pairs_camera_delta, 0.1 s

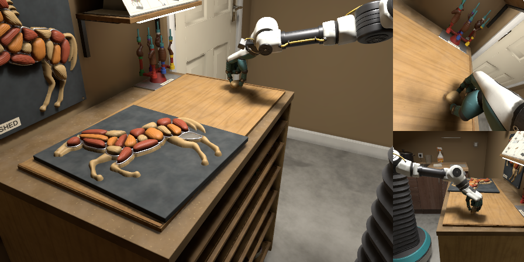R 147 -185 1225, 1 88 48, -71 -33 63, 17, tips 15 23 124, 15 67 125, 7 44 68, -10 40 60, -21 39 54. Base. Camera 471, -1 -88 -47

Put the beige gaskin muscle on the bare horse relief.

position x=+0 y=-10 z=-6 rotation rx=-0.1 ry=+0.0 rz=+0.0 grip=-15 thumb thumb_x=+1 thumb_y=+11 thumb_z=-2 index index_x=+2 index_y=-12 index_z=-3 middle middle_x=+0 middle_y=+0 middle_z=-3 ring ring_x=+0 ring_y=+1 ring_z=-2 little little_x=+0 little_y=+0 little_z=-1 | base forward=+0 left=+0 turn_left=+0.0
